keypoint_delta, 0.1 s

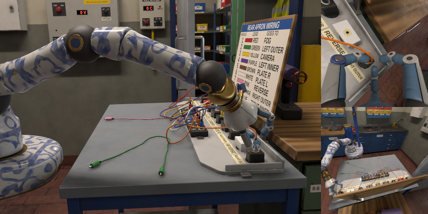R 260 275 781, 59 73 34, 53 -3 -85, 24, tips 0 -21 133, 17 10 133, -17 10 132. Base. Camera 1203, -1 22 97, 100 3 0

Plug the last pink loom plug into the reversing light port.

R494494497502501496497501504t500501500i501501500m500500500 B500500500
